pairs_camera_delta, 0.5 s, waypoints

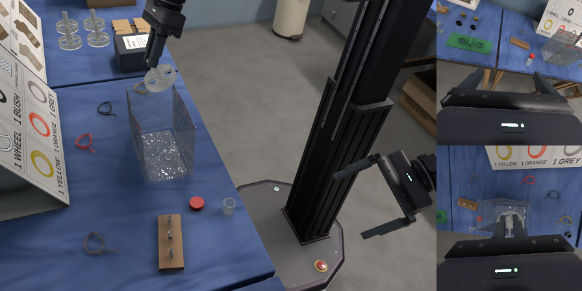R -149 -190 872, -34 84 42, -48 -54 70, 15. L 255 110 741, -87 43 24, -28 -83 48, 110. Base. Camera 748, 8 -71 -70

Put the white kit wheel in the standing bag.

R: position x=+6 y=+80 z=-41 rotation rx=+0.2 ry=+5.1 rz=-5.4 grip=-15 | L: position x=+1 y=+0 z=+0 rotation rx=-0.1 ry=+0.0 rz=+0.0 | base forward=+0 left=+0 turn_left=+0.0
